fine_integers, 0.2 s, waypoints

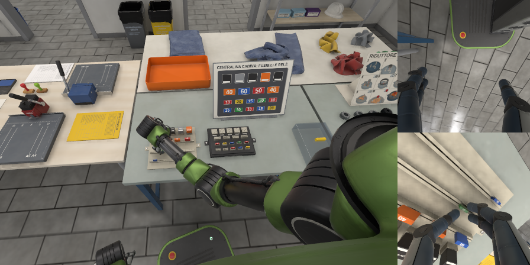R 582 -13 834, -4 16 -99, -47 87 16, 13, tips 0 -16 146, 12 14 147, -12 14 146. L 129 254 720, 4 2 -100, -99 11 -4, 126, tips 0 75 145, 12 -74 147, -12 -74 147. Base. Head -21 56. Camera 98 -24 1655, 52 -20 -83, -35 -94 0
58220,-1325,83389,7719,-30337,-2556,1299,0,-1582,14565,1152,1426,14660,-1151,1429,14639,12940,25382,72000,-20632,23111,-137,12610,0,7517,14544,1152,-7407,14654,-1151,-7407,14654,0,0,0,-3605,9811

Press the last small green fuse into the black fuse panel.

58216,-1328,83385,7719,-30334,-2551,341,0,-1097,14566,1152,987,14661,-1152,1034,14639,12946,25397,71991,-20629,23107,-133,12610,0,7519,14542,1152,-7410,14652,-1152,-7410,14652,0,0,0,-3617,9818
